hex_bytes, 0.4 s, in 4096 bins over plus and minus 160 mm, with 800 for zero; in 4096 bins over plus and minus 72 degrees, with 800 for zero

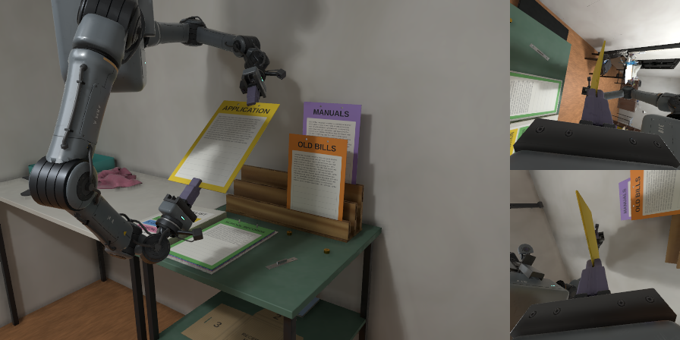R -164 334 1084, 46 -62 64, 36 78 50, 2. L -10 138 1281, -8 56 -83, -36 -79 -50, 2. Base. Camera 595, 0 26 96, 100 1 0

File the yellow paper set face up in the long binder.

800800800800800800FFF7FE7FE805807800801BF7800800800
